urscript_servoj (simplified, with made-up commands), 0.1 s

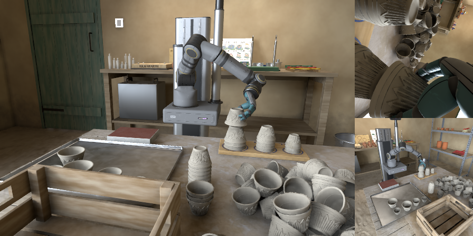R joints -14 51 60 106 73 -96 -117, 412 275 149, 41 -73 -54, 87 49 -1, 62, tips 13 3 105, 18 79 106, 3 76 106. Torso joints 243. Base. Camera 1384 247 379, -95 -21 -25, -22 98 0
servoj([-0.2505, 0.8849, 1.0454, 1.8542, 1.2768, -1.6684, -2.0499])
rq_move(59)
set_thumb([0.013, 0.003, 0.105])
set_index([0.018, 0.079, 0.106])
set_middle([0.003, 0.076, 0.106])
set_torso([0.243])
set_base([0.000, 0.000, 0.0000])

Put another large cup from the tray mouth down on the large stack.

servoj([-0.2572, 0.8978, 1.0345, 1.8521, 1.2677, -1.6668, -2.0403])
rq_move(106)
set_thumb([0.012, 0.016, 0.105])
set_index([0.017, 0.070, 0.107])
set_middle([0.003, 0.072, 0.105])
set_base([0.000, 0.000, 0.0001])
